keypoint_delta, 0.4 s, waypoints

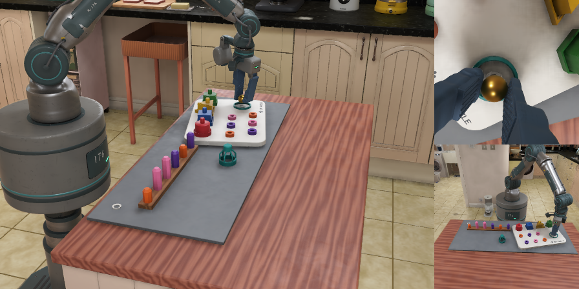R 73 609 1607, -7 99 8, -67 -11 73, 27. Base. Camera 669, 0 44 90, 100 0 0

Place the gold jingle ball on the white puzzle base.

R500513501498500503504501496 B500500500
